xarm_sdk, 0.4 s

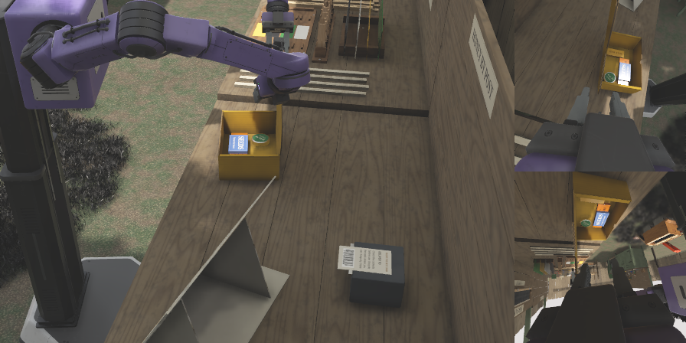R 551 -139 282, -21 72 -65, -95 -31 -3, 40. L 605 222 230, -2 -68 -73, -100 4 -1, 40. Base. Camera 470 -1543 1011, 3 82 -56, 100 -4 0
right.set_servo_cartesian([551.3, -139.1, 281.7, -177.4, 49.0, -70.2])
right.set_gripper_position(359)
left.set_servo_cartesian([605.1, 221.7, 230.4, -179.5, -43.1, -92.8])
left.set_gripper_position(360)
base.move(0.0, 0.0, 0.0)

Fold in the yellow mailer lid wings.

right.set_servo_cartesian([589.7, -129.0, 307.3, -179.8, 60.3, -92.1])
left.set_servo_cartesian([604.9, 222.5, 230.4, -179.5, -43.0, -92.7])
base.move(-0.1, 0.0, 0.0)
